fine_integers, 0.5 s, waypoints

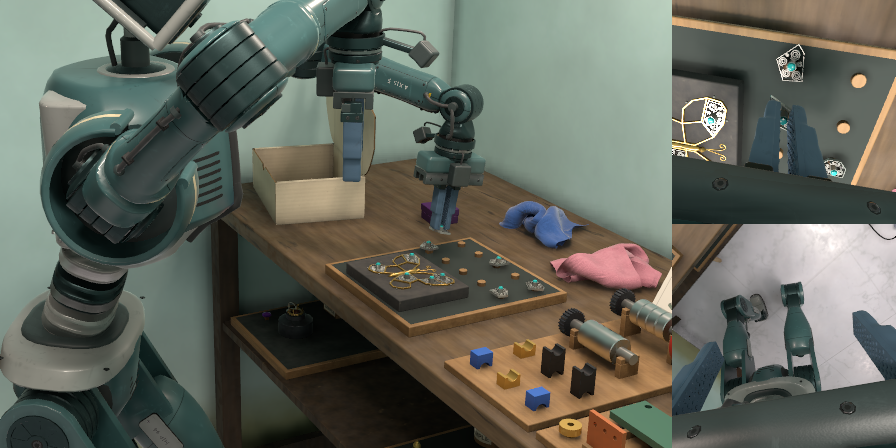R 323 -141 1171, 0 0 -100, 0 -100 0, 110. L 464 370 903, -12 -5 -99, 90 41 -13, 8. Base. Camera 354 -1452 1567, -4 94 -35, 100 4 1
32278,-14122,117114,-31412,-8,11,11000,46375,37028,90295,-16609,-25686,1609,826,0,0,0

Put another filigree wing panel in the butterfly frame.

32288,-14114,117118,-31414,-8,3,11000,42088,32094,90414,-25800,-17713,796,712,-3,-7,-1
